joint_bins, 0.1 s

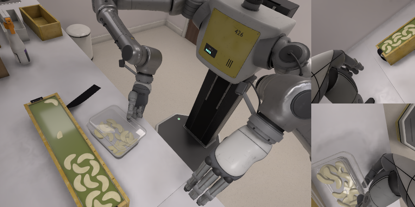R joints 79 48 -78 115 -121 59 54, 589 0 51, 75 59 -31, -24 -19 -95, 7, tips 17 34 122, 18 68 124, 7 47 74, -11 44 67. L joints 47 64 -18 128 62 -102 55, 595 318 208, 0 0 -100, -100 0 0, 104, tips 9 10 133, 25 -112 135, 7 -113 135, -11 -113 131. Torso joints 692. Camera 856 344 632, -51 -45 -74, -76 63 14

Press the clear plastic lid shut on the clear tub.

128 129 129 132 127 130 131 33 128 128 128 128 128 128 128 128 128 128 128 128 128 128 128 128 128 128 128 255 128 128 128 128 128 128 128 128 128 128 128 128 128
